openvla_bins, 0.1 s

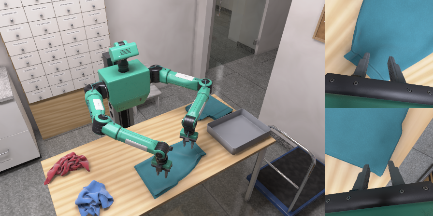R -2 392 1528, 2 79 61, 92 23 -32, 40. L 171 249 1715, 2 79 62, -92 -23 32, 40. Base. Camera 1369, -1 -79 -62

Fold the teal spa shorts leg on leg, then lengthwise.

130 124 130 128 119 121 93 118 120 134 127 119 121 94 128 128 128
